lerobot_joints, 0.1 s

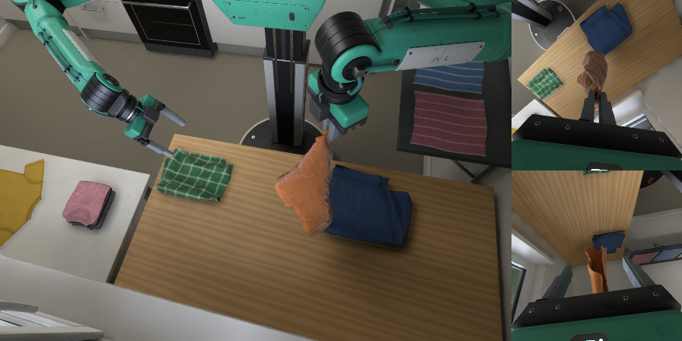R joints 80 62 -90 115 109 -54 -47, 514 -179 1246, 0 63 -78, -100 -1 0, 90. L joints 104 48 -84 108 103 -103 14, 536 226 1432, 0 2 -100, 75 66 1, 8. Torso joints 929. Base. Camera 896 216 1984, -40 -19 -90, -24 97 -9
{"right_j1.pos": 79.9, "right_j2.pos": 61.6, "right_j3.pos": -90.0, "right_j4.pos": 114.7, "right_j5.pos": 109.3, "right_j6.pos": -54.2, "right_j7.pos": -47.3, "right_grip.pos": 82, "left_j1.pos": 103.8, "left_j2.pos": 47.8, "left_j3.pos": -84.0, "left_j4.pos": 107.9, "left_j5.pos": 103.5, "left_j6.pos": -103.0, "left_j7.pos": 13.6, "left_grip.pos": 7, "t1.pos": 928.8, "forward.pos": 0.0, "left.pos": 0.0, "turn_left.pos": 0.0}

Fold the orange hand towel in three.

{"right_j1.pos": 78.4, "right_j2.pos": 61.7, "right_j3.pos": -90.0, "right_j4.pos": 114.0, "right_j5.pos": 111.6, "right_j6.pos": -51.3, "right_j7.pos": -50.0, "right_grip.pos": 82, "left_j1.pos": 103.4, "left_j2.pos": 43.5, "left_j3.pos": -84.1, "left_j4.pos": 107.2, "left_j5.pos": 103.4, "left_j6.pos": -102.1, "left_j7.pos": 11.1, "left_grip.pos": 8, "t1.pos": 927.5, "forward.pos": 0.1, "left.pos": -0.1, "turn_left.pos": 0.0}
